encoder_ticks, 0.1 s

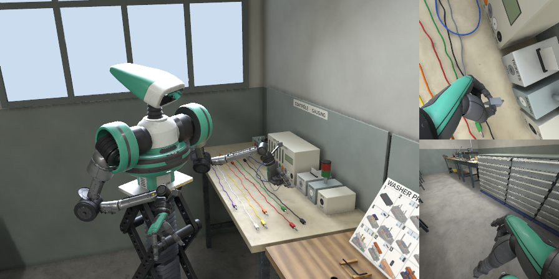R joints -29 17 -36 140 -56 -100 129, 277 -196 91, 60 0 -80, -1 -100 -1, 72, tips 15 -12 123, 15 106 124, 6 43 74, -10 40 66, -22 39 60. L joints -24 19 47 117 32 -83 133, 306 561 83, 84 -3 -55, 49 -40 77, 5, tips 15 -33 124, 16 -60 125, 7 -45 63, -10 -43 56, -22 -42 51. Torso joints 362. Base. Camera 1170 -859 850, -67 68 -30, 72 69 -5
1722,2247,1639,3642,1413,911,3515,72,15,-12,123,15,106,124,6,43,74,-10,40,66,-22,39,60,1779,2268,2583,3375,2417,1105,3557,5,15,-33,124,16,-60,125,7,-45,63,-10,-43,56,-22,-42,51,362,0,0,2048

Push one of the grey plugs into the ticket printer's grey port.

1722,2247,1639,3642,1413,911,3515,71,15,-12,123,16,106,124,6,43,74,-10,40,66,-21,39,60,1779,2221,2638,3383,2480,1124,3564,0,17,-51,118,19,-43,119,7,-45,63,-11,-42,56,-22,-42,51,362,0,0,2048
